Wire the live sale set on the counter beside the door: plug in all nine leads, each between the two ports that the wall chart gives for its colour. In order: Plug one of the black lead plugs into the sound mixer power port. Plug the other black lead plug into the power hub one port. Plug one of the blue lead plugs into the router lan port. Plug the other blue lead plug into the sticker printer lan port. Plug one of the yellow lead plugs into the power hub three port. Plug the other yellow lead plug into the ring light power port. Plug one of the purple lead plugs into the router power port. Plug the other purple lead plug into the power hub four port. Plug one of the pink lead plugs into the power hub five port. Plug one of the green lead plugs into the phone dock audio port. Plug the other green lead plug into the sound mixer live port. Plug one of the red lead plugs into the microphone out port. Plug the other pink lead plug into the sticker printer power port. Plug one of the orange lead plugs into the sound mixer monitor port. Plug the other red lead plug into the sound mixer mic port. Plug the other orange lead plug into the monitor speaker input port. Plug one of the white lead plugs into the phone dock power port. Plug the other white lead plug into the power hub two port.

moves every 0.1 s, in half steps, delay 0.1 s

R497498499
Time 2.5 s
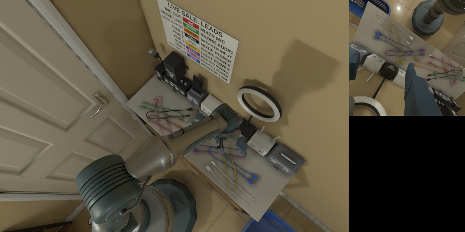C567 R519712304500600500411500545090e451605253

E503510
E510532
E517558
E521572
E519564
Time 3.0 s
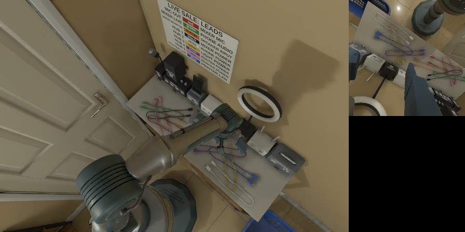C567 R519712305500600500411500546090e451605253

hold
hold
hold
hold
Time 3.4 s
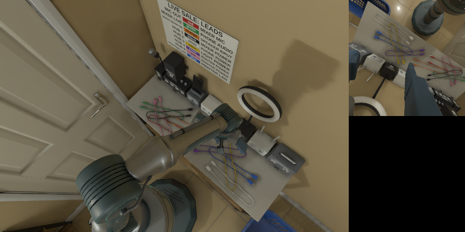C567 R519712305500600500411500546090e451605253

hold
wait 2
R479488504518522500480
R463478510534546500500
R455470517545562502500
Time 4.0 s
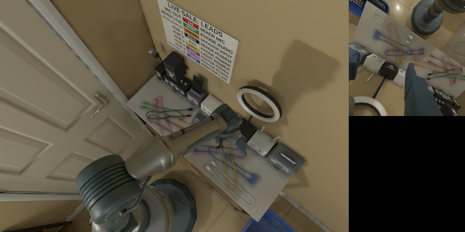C567 R518712305500600504414498550090e450604252

R455470526548568502500
R457470533548570504500
R454468535546570506500
R449466535546566508500
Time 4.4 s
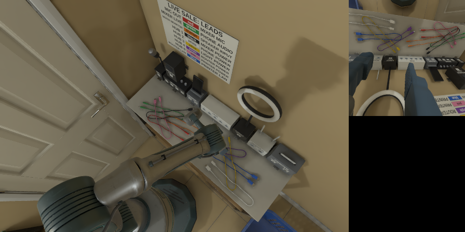C567 R509706310508593535445475580070e436598241

R445466534544564509500
R442466535542562512500
R438466534541560514500
R437468532539558517500
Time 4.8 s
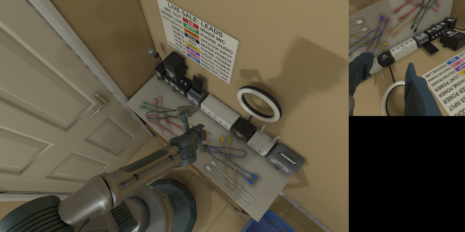C567 R498700318523580555489446583070e422596232

R436470531535552516500
R441474528530544518500
R447478524526536517500
R453478522526532516500
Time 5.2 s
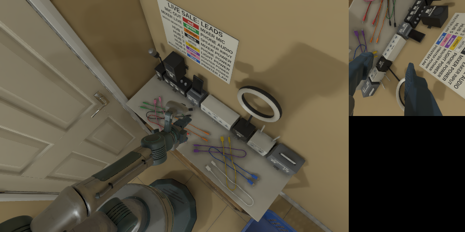C567 R486695325537569562526428564070e414596223

R453480519525530515500
R452480518527528518500
R451484518527526519500
R450484519530526519500
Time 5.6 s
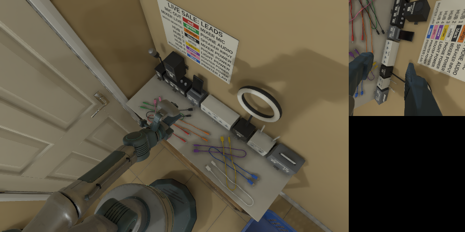C567 R476691329544562565548423542070e413597218

R448486518530528521500
R445486519530530524500
R442488518531530525500
R442490516533530526500
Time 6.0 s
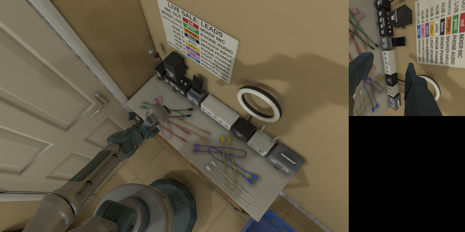C567 R465689333549555568566426513070e415597216

R442492513532530527500
R442494511532532529500
R443496511531532527500
R444500509531532524500
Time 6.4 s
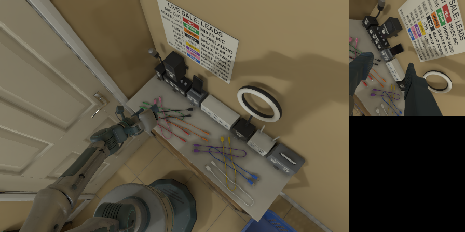C567 R453687337554549568578441480070e418596218

R448502506530532523500
R450504503532534522500
R454506500531534521500
R458510497530536517500
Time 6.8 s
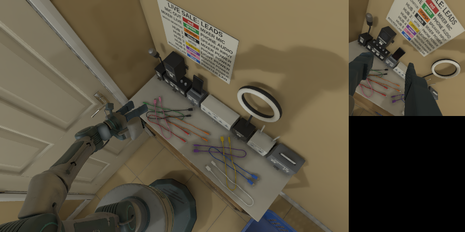C567 R442688338562544565578463450070e418596228

R463512495530536515500
R470516494527534510500
R477516491521528505500
R489512492511518503500
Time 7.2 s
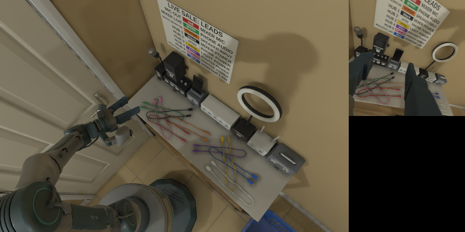C567 R434691338573539556565485426070e412597242

hold
R504498495
hold
hold
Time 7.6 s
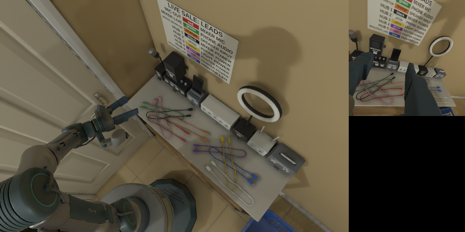C567 R432693337577537552559490420070e409598247

hold
R500496497
hold
hold
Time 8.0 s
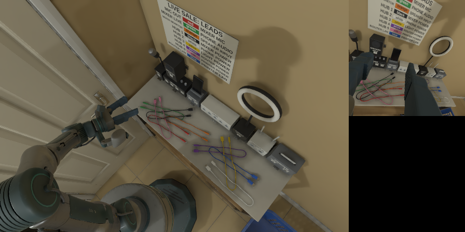C567 R432693337577537552559489420070e409598247

hold
R502500496
R502504496e500508500
R502514496e500516500
R500522497e500526500
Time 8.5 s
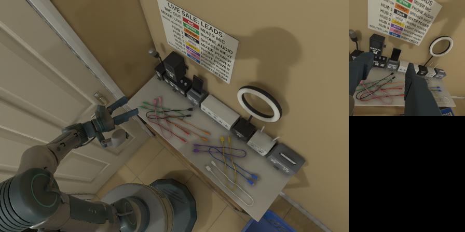C567 R432693337577537552559489420070e409598247

R500530497e500534500
R500536497e500540500
R502544496e498544504
R502552496e496546511
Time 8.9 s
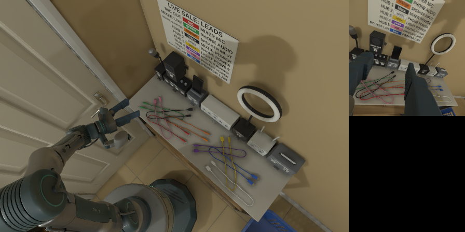C567 R432700337577537552559489420070e409605247

R502550496e496546508
R500542497e500544503
R500538497e502542499
R500538497e500542500
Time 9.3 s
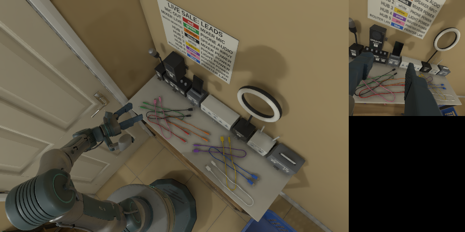C567 R432710337577537552559489420070e409614248

R502540496e498542501
R502538496e498542501
R500538497e500542500
R500540497e498544501
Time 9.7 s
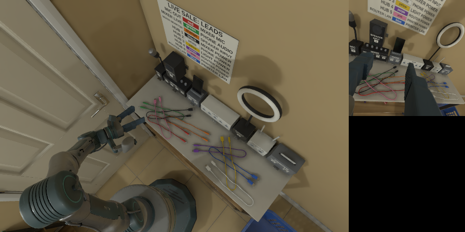C567 R432719337577537552559489420070e409623248

R500540497e500544500
R502538496e502544499
R502540496e500544500
R502540496e498544501
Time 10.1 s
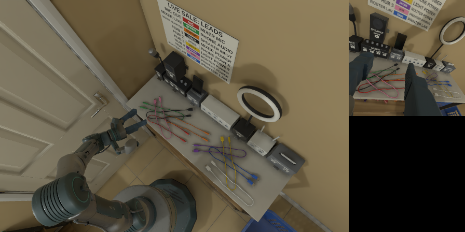C567 R432728337577537552559489420070e409632248

R500540497e498542501
R500536497e500542500
R500540497e498542501
R500540497e498542501
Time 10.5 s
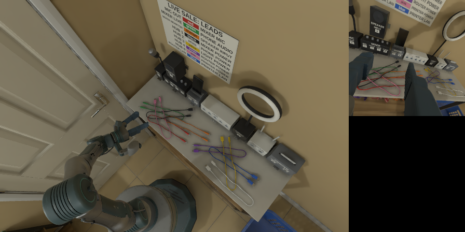C567 R432737337577537552559489420070e409641248

R500538497e500542500
R500538497e500542500
R500540497e500542500
R500540497e498544501
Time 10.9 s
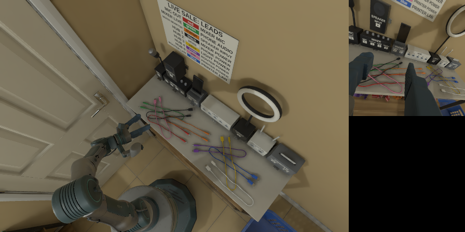C567 R432745337577537552559489420070e409649248

R502538496e500542500
R502536496e500540500
R500538497e498540501
R500538497e500542500
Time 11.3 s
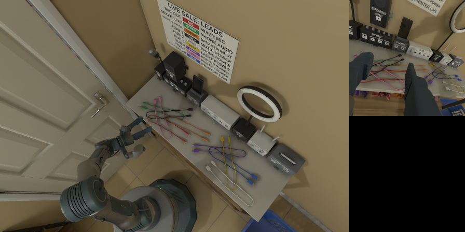C567 R432754337577537552559489420070e409658248

R500540497e500544500
R502540496e500544500
R502538499e500542500
R502530499e504540495
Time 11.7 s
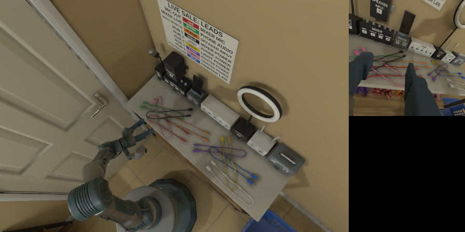C567 R432763337577537552559489420070e409667248

R500522497e505536491
R500514497e502524493
hold
hold
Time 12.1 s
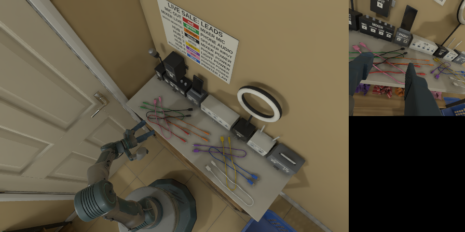C567 R432768337577537552559489420070e410674246

hold
hold
hold
R521484507506508501470
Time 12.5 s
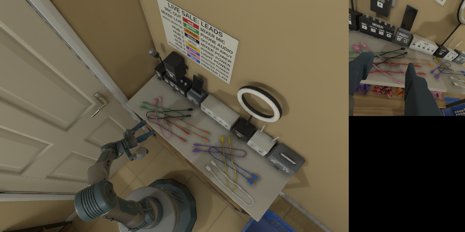C567 R432768337577537552559489420070e410674246

R544474521508518501500
R575486539506530500500
R593506549501536499500
R603522556500536497500
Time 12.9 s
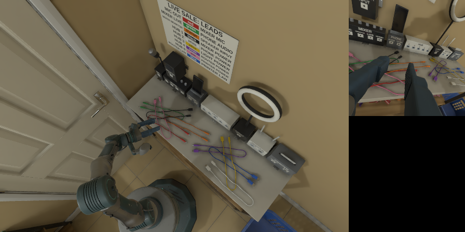C567 R443766343584536541546493412040e410675251

R602532554501534496500
R602538553501530496500
R598544554499528497500
R591548551499526497500
